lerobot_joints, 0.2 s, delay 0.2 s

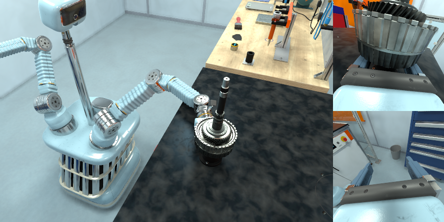R joints -13 -44 -14 122 17 49 127, 331 -264 923, 77 51 -38, 56 -83 2, 94. L joints -24 -47 -66 84 25 30 99, 197 789 919, 89 45 2, 45 -89 1, 80. Torso joints 245. Camera 785 865 1603, -68 -30 -67, -39 92 -1
{"right_j1.pos": -12.7, "right_j2.pos": -43.9, "right_j3.pos": -13.8, "right_j4.pos": 122.4, "right_j5.pos": 17.4, "right_j6.pos": 48.6, "right_j7.pos": 127.2, "right_grip.pos": 100, "left_j1.pos": -23.6, "left_j2.pos": -47.2, "left_j3.pos": -65.7, "left_j4.pos": 83.9, "left_j5.pos": 25.3, "left_j6.pos": 30.1, "left_j7.pos": 98.7, "left_grip.pos": 86, "t1.pos": 244.7}

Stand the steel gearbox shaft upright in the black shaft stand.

{"right_j1.pos": -12.7, "right_j2.pos": -43.9, "right_j3.pos": -13.9, "right_j4.pos": 122.5, "right_j5.pos": 17.4, "right_j6.pos": 48.5, "right_j7.pos": 127.1, "right_grip.pos": 100, "left_j1.pos": -22.3, "left_j2.pos": -45.5, "left_j3.pos": -67.5, "left_j4.pos": 84.3, "left_j5.pos": 24.8, "left_j6.pos": 31.5, "left_j7.pos": 99.6, "left_grip.pos": 86, "t1.pos": 245.4}
